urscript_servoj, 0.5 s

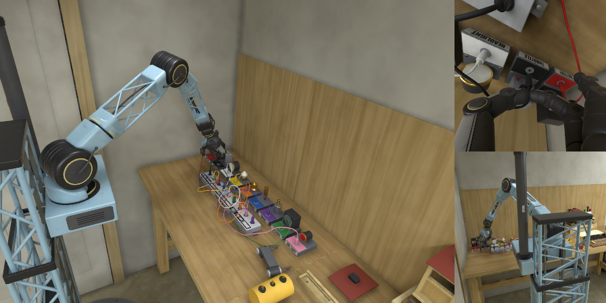R joints -21 56 13 88 -49 13 -45, 815 431 101, 40 21 -89, -46 89 0, 0, tips 0 -12 159, 30 88 179, 0 6 162, -30 88 179. Torso joints 665. Base. Camera 112 -981 973, 42 77 -47, 89 -46 5
servoj([-0.3729, 0.9804, 0.2262, 1.5389, -0.8577, 0.2340, -0.7872])
rq_move(255)
set_thumb([0.000, -0.012, 0.159])
set_index([0.030, 0.088, 0.179])
set_middle([0.000, 0.006, 0.162])
set_ring([-0.030, 0.088, 0.179])
set_torso([0.665])
set_base([0.000, 0.000, 0.0000])

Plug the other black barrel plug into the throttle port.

servoj([-0.3770, 1.0013, 0.2253, 1.5163, -0.8579, 0.2362, -0.7888])
rq_move(254)
set_thumb([0.000, 0.002, 0.150])
set_index([0.030, 0.094, 0.176])
set_middle([0.000, -0.015, 0.147])
set_ring([-0.030, 0.094, 0.177])
set_base([0.000, 0.000, -0.0001])
